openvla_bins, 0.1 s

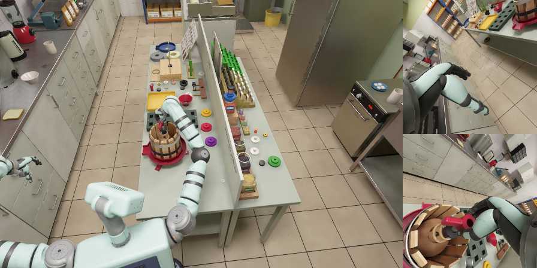R -225 -68 1302, 2 65 76, -75 -49 44, 31, tips 13 16 104, 18 59 105, 3 60 104. L -743 168 1034, 0 67 74, 5 74 -67, 78, tips 13 6 104, 18 -85 105, 3 -84 105. Base. Camera 1221, 0 -67 -74

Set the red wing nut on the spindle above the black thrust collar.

128 130 130 125 127 129 50 128 128 128 128 128 128 128 128 128 128 128 128 128 128 128 247 128 128 128 128 128 128 128 128 128 128 128 128
